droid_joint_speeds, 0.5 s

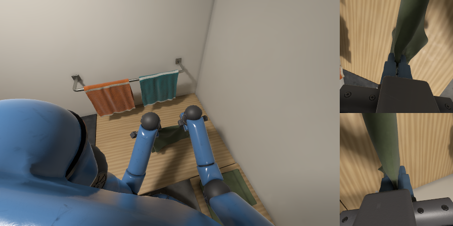R joints -38 26 88 1 -96 -94, 524 141 876, 24 21 -95, 70 64 32, 11. L joints 3 -7 137 -13 -115 -58, 395 279 900, 24 22 -95, -70 -64 -32, 8. Torso joints 796. Base. Head 25 52. Camera 99 32 1555, 56 26 -79, 42 -91 0

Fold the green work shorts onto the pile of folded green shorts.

[0.04, -0.09, 0.21, -0.05, -0.06, 0.15, 0.93, -0.06, 0.03, 0.03, 0.02, 0.03, -0.13, 0.95, 0.000, 0.000, 0.000, 0.000, 0.00, 0.00]
